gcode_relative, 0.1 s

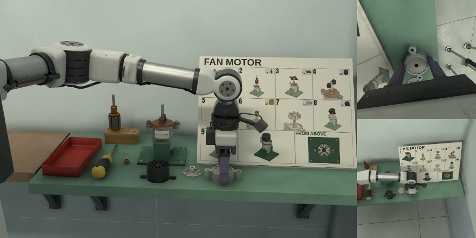R 584 -486 18, 0 0 -100, -100 0 0, 58. Camera -285 -422 472, 94 5 -34, 6 -100 0

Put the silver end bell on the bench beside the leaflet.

G91 G1 X0.2 Y-0.3 Z-0.3 A0.0 B0.0 C0.0 S74.5
